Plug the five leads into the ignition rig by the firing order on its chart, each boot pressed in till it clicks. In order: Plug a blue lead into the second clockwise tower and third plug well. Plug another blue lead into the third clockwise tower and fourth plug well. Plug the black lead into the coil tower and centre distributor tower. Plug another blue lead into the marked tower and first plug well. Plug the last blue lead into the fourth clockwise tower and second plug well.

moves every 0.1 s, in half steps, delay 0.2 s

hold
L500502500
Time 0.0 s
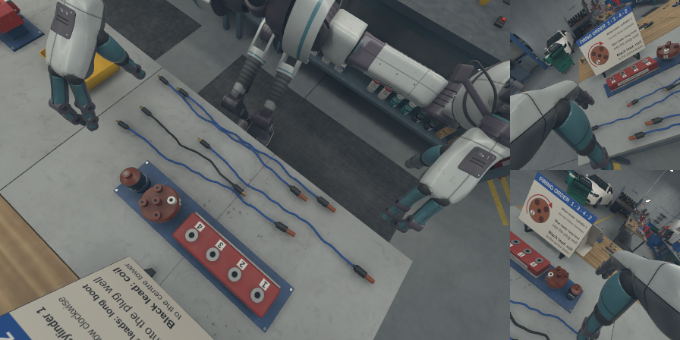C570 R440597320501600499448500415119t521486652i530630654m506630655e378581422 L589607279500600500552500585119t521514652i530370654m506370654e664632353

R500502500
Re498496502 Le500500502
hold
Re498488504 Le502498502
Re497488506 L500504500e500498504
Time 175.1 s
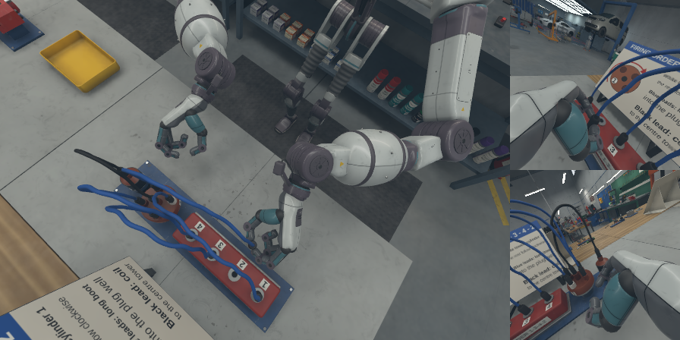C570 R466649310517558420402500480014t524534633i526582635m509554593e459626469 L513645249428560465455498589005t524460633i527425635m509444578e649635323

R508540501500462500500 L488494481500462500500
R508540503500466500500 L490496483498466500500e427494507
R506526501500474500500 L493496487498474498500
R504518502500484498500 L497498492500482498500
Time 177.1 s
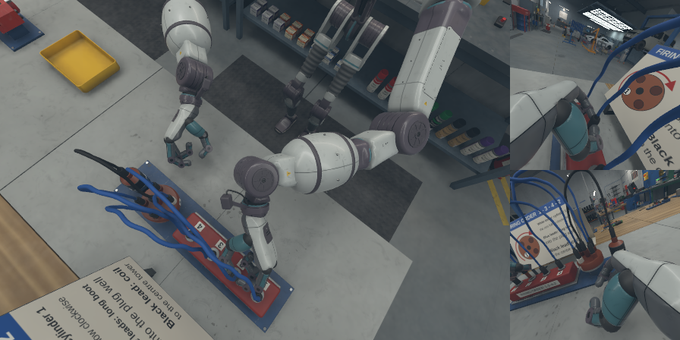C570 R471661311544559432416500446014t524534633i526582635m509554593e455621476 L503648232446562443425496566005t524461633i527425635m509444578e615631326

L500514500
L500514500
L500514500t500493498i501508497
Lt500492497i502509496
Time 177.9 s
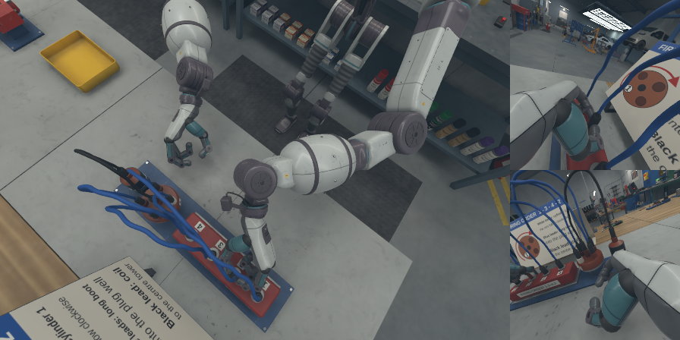C570 R471661311544559432416500446014t524534633i526582635m509554593e455621476 L503651232446562443425496566005t525461633i527426635m509444578e614633327

hold
L500508498t501482492i503517490
L500514498t501481492i503518490
L500524500t501480491i504519489
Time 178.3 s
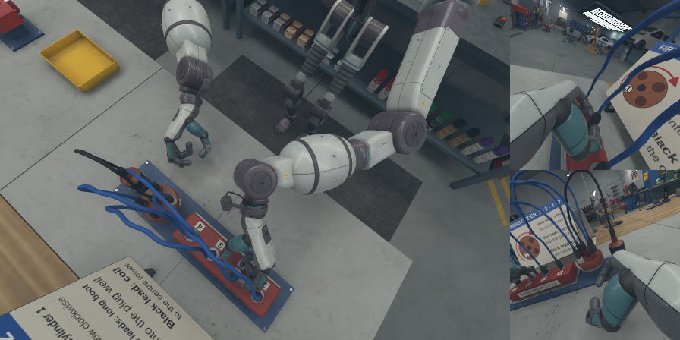C570 R471661311544559432416500446014t524534633i526582635m509554593e455621476 L503651232446562443425495566005t525461633i527426635m509444578e614633327

L500534500
L500540498
L500540496i503519490
L500528496t500481491i503518491
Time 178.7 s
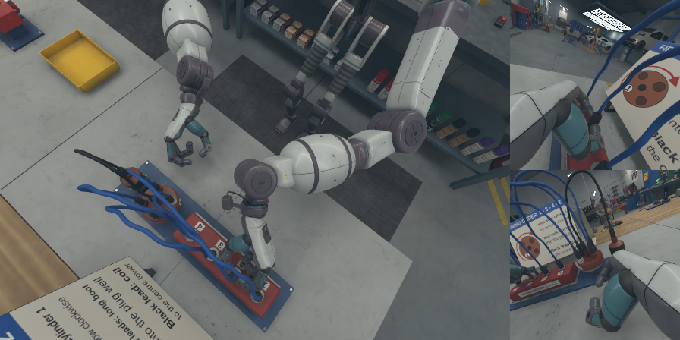C570 R471661311544559432416500446014t524534633i526582635m509554593e455621476 L503654232446562443425496566004t526460633i527426634m509444578e614634328

L498514498
L502504498t504485494i495511494
L502506496t506484493i493512493
L500510496i494513492
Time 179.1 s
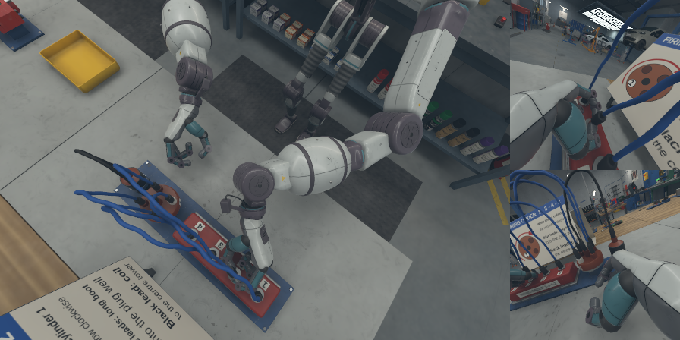C570 R470661311544559432416500446014t524534633i526582635m509554593e455621476 L503658232446562443425496566000t522455630i537432633m509444578e614636328

L500518498t507485493i499516490
L502520498
L502512498
L502512502e502498498
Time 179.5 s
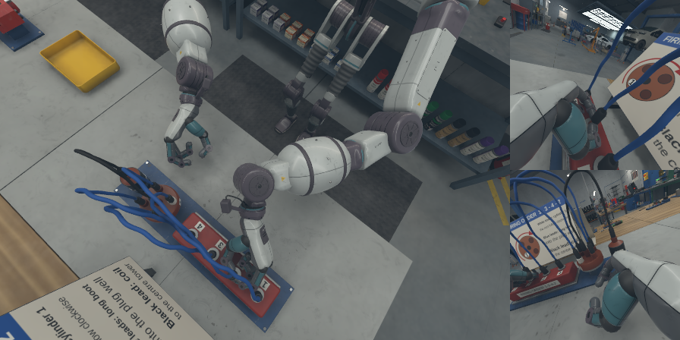C570 R471661311544559432416501446014t524534633i526582635m509554593e455621476 L503659232446562443425496566000t523456632i527428635m509444578e614636329

L500514500
L500514500
hold
hold
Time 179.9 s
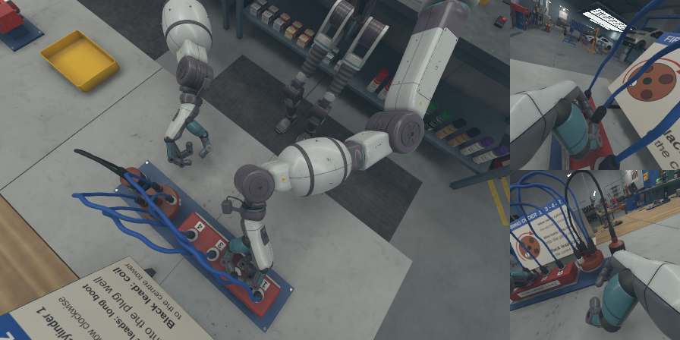C570 R471661311544559432416500446014t524534633i526582635m509554593e455621476 L503659232446561442425496566000t525457632i527429635m509444578e614635328

hold
L500510500t503488494i502512493
L500504502t501496498i501504498
Lt500501500i500499500
L498500500
L498496500t500501500i500499500
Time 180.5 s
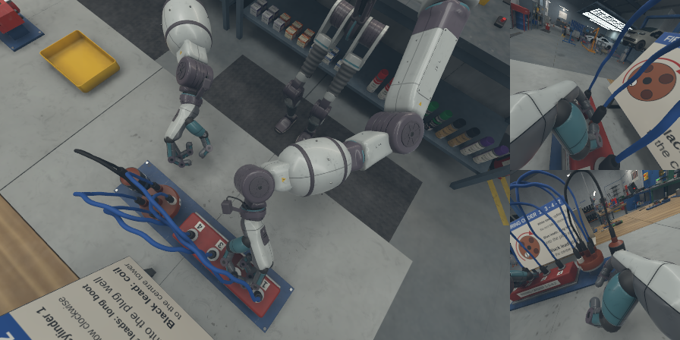C570 R471661311544559432416500446014t524534633i526582635m509554593e455621476 L503659232446562443425496566000t525457632i527428635m509444578e614635328

L498490500t500501500i500499500
L498478498t500504500i499497500
L498470498t500509502i499492500m500501505
L498466498t500509502i499491500m500502509
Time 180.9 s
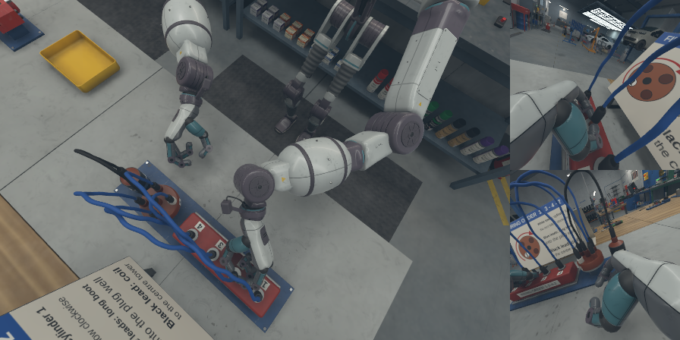C570 R471661311544559432416500446014t524534633i526582635m509554593e455621476 L503658232446562443425496566003t524459632i527426635m509444578e614635328

L500466500t500504501m500502509
L500470500t500499500i500499500m500500508
L500480498m500499506
L498490498i500502500
